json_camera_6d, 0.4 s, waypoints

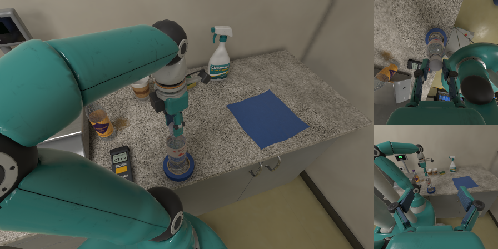R 273 205 96, -37 -65 67, 93 -20 32, 96. L -34 3 519, 0 62 79, 53 67 -53, 31. Camera 659, 0 -62 -78
{"right": {"position": [0.273, 0.205, 0.096], "rotation": [0.068, -0.736, -0.674, 0.927, -0.203, 0.316], "gripper": 0.096}, "left": {"position": [-0.034, 0.003, 0.519], "rotation": [0.849, -0.417, 0.324, 0.528, 0.667, -0.526], "gripper": 0.031}}

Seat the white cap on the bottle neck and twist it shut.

{"right": {"position": [0.273, 0.205, 0.096], "rotation": [0.068, -0.736, -0.674, 0.927, -0.204, 0.316], "gripper": 0.096}, "left": {"position": [-0.033, 0.008, 0.526], "rotation": [0.850, -0.416, 0.323, 0.527, 0.668, -0.526], "gripper": 0.020}}
